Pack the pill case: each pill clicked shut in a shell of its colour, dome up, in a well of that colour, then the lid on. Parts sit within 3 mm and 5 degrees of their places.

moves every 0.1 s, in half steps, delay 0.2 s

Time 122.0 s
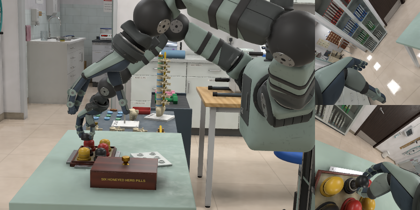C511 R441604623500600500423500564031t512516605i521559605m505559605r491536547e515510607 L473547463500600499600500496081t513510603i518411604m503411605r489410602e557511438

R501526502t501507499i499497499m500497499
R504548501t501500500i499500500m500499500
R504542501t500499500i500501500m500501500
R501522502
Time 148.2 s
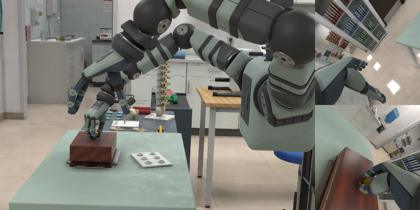C511 R448604623492600502442497419012t512525604i520549605m505551606r492536547e525519648 L473547463500600499600500496081t513510603i518411604m503411605r489410602e557511438

hold
Rt503508498
hold
R506508501498500500500
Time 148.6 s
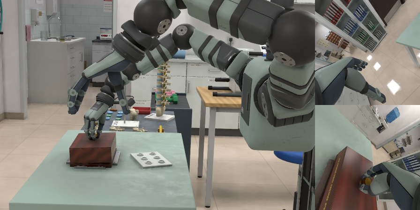C511 R448604622492600503442498419012t512525604i520548605m506552606r492536547e525519648 L473547463500600499600500496081t513510603i518411604m503411605r489410602e557511438

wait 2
R506500501
R506492501
R504486501
R502484500
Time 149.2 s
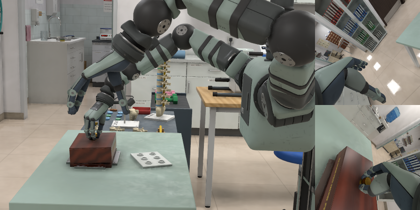C511 R448604622493600503442498419012t512525604i520548605m506551606r492536547e525519648 L473547463500600499600500496081t513510603i518411604m503411605r489410602e557511438

Rt503510497
R502492499
hold
hold
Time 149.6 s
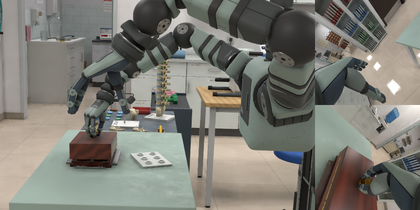C511 R448602623492600502442497419012t513524604i520547604m506550606r492536547e526518648 L473547463500600499600500496081t513510603i518411604m503411605r489410602e557511438

hold
R503498503500498500500
R503500505500494500500
Rt500510498i499495499
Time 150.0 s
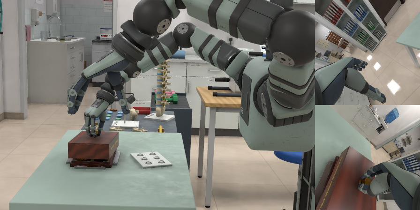C511 R448602623492600502442497418012t514524604i520547604m506550605r492536547e526518648 L473547463500600499600500496081t513510603i518411604m503411605r489410602e557511438

hold
R502506499
R502514499
R502514500
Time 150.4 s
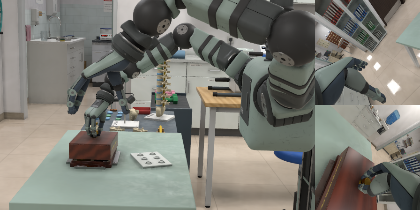C511 R448603623492600502444497417012t513524605i520547605m506550605r492536547e525519648 L473547463500600499600500496081t513510603i518411604m503411605r489410602e557511438

R504514501t501511497i499493497m499492496
hold
R501516502
hold
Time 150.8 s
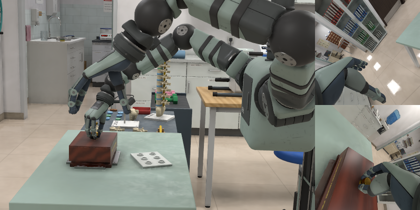C511 R448603623492600502444497417011t513524604i520546605m506550605r492536547e525520648 L473547463499600499600501496081t513510603i518411604m503411605r489410602e557511438

hold
R503506503
R503498503
R503492503
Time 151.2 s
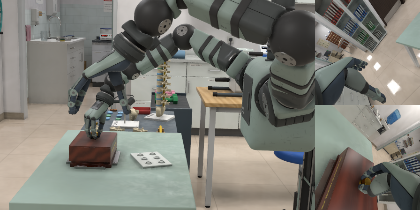C511 R448603623492600503444498417011t513524604i520546605m505550605r492536547e525520648 L473547463500600499600500496081t513510603i518411604m503411605r489410602e557511438

R503486503
Ri498495498m499493497
R504492499
R502496499
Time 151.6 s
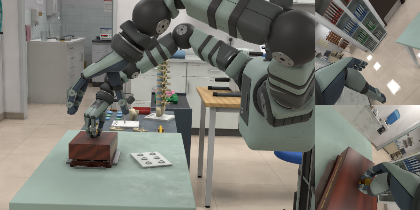C511 R448602623492600502444497417011t513524604i520546604m505549605r492536547e526518648 L473547463500600499600500496081t513510603i518411604m503411605r489410602e557511438

hold
hold
hold
R505498497500492500500
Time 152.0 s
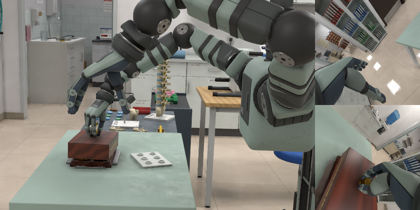C511 R448602623492600502444497417011t513524604i519546605m505549605r492536547e526518648 L473547463500600499600500496081t513510603i518411604m503411605r489410602e557511438

R507498496500486500500
R505498497500490500500
R502500500
R502506500
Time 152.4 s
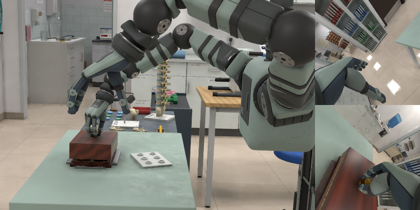C511 R449602622492600501449497414011t513524604i519546605m505549605r492536547e525519648 L473547463500600499600500496081t513510603i518411604m503411605r489410602e557511438

R504512501t500512497
R502512500
R502510500
R502504499
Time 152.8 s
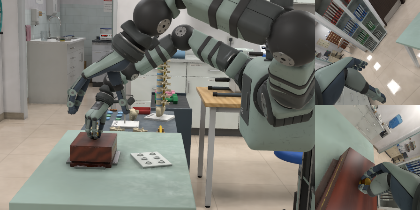C511 R449604622492600501449497414011t513524604i519546605m505549605r492536547e524520648 L473547463500600499600500496081t513510603i518411604m503411605r489410602e557511438

hold
R504500501
hold
hold
Rt500506499i500497499m500496498
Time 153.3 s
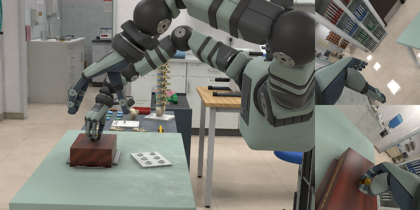C511 R449605622493600502449498414012t513524604i520547605m504550606r492536547e524521648 L473547463500600499600500496081t513510603i518411604m503411605r489410602e557511438

R502498500t499500500i500499500m500499500
Rt500499500i500501500m500501500
R502498500
Rt500499500i500501500m500501500
Rt500498500i500501500m500501500
Rt500494500i500506500m500505499
Rt500490500i500513500m500511499r500499504
R502494500t500487500i500515500m500514499r500498505
R502488500t500489500i500514500m501513500r500498506
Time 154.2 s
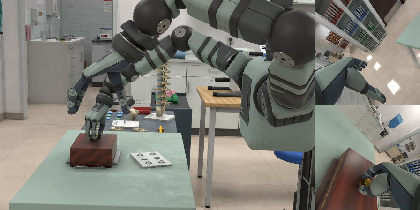C511 R449605622492600501449497414024t512518604i520554605m505556605r492536547e524521648 L473547463500600499600500496081t513510603i518411604m503411605r489410602e557511438

R502476500i500510500m501509500r500499505
R504462501t500497500e511486505
R510442500t500501500r500500502
R518430500t500501500
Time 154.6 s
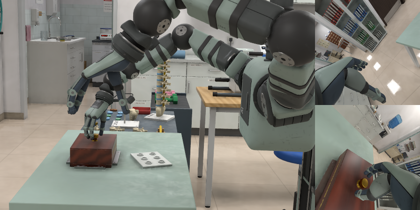C511 R449600622492600501449497414048t512508604i520568605m505569605r492534554e526518648 L473547463500600499600500496081t513510603i518411604m503411605r489410602e557511438

R533422498r500500501
R548424499
R556436497
R560450498
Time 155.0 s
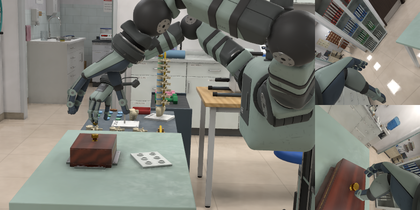C511 R455584622492600501449497414048t512509604i520569605m505570605r492534555e535507650 L473547463500600499600500496081t513510603i518411604m503411605r489410602e557511438

R549468500
R533482500
R516492500
hold
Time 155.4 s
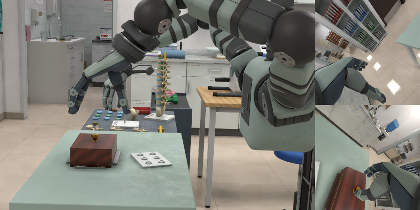C511 R466576622492600502450497414048t512509604i520569605m505570605r492534555e545501652 L473547463500600499600500496081t513510603i518411604m503411605r489410602e557511438

hold
hold
hold
hold
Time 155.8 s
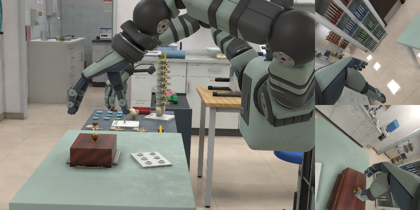C511 R466576622492600502450497414048t512509604i520569605m505570605r492534555e546500652 L473547463500600499600500496081t513510603i518411604m503411605r489410602e557511438

hold
hold
hold
hold
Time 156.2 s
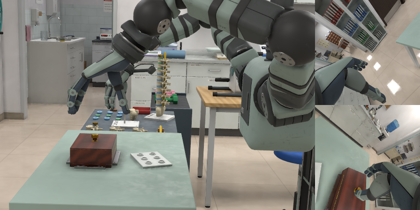C511 R466576622492600502450497414048t512509604i520569605m505570605r492534555e546500652 L473547463500600499600500496081t513510603i518411604m503411605r489410602e557511438

hold
hold
hold
hold
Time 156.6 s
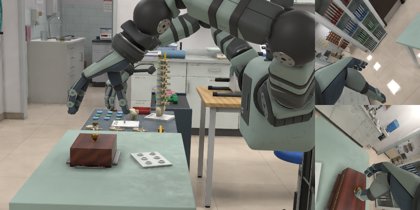C511 R466576622492600502450497414048t512509604i520569605m505570605r492534555e546500652 L473547463500600499600500496081t513510603i518411604m503411605r489410602e557511438

done
